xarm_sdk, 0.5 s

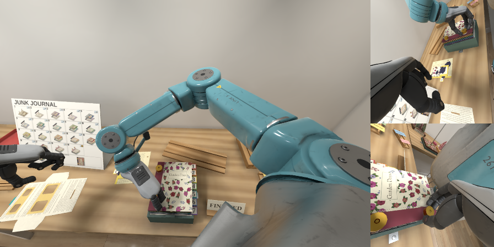R 328 -101 116, 0 0 -100, -100 -2 0, 25, tips 13 27 124, 24 67 125, 5 66 125. L 548 101 202, 0 0 -100, -1 100 0, 20, tips 17 -22 106, 17 -71 108, 6 -43 74. Base. Head -43 40. Camera 136 -58 557, 56 -52 -64, -68 -73 0
right.set_servo_cartesian([327.5, -100.6, 116.0, 179.8, 0.2, -89.0])
right.set_gripper_position(219)
right.move_thumb(13.3, 26.8, 123.9)
right.move_index(24.0, 66.8, 125.2)
right.move_middle(5.5, 66.3, 125.0)
left.set_servo_cartesian([548.5, 101.5, 201.8, 179.9, -0.1, -179.5])
left.set_gripper_position(178)
left.move_thumb(17.0, -22.2, 106.4)
left.move_index(16.9, -71.4, 107.8)
left.move_middle(6.2, -43.3, 74.0)
base.move(0.0, 0.0, 0.0)
head.move(-43.0, 40.1)

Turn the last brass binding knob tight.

right.set_servo_cartesian([328.3, -101.0, 116.5, 179.9, -0.2, -45.5])
right.set_gripper_position(220)
right.move_thumb(13.6, 26.6, 123.8)
right.move_index(23.9, 66.7, 125.1)
right.move_middle(5.5, 65.8, 124.8)
left.set_servo_cartesian([548.3, 101.6, 202.2, 180.0, -0.1, -179.5])
left.set_gripper_position(179)
left.move_thumb(16.9, -21.7, 106.6)
left.move_index(16.9, -71.4, 107.9)
left.move_middle(6.2, -43.5, 73.7)
base.move(0.1, 0.0, 0.0)
head.move(-42.9, 40.1)
